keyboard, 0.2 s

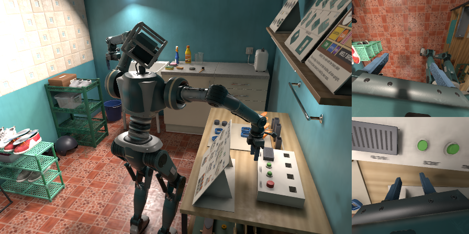R 403 763 1107, 0 100 -1, 4 -1 -100, 48. L -475 457 1847, 0 100 0, 87 0 -49, 110. Base. Camera 870, -1 43 90, 100 3 0

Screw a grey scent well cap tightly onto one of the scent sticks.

R> a6 f2 w47 q1
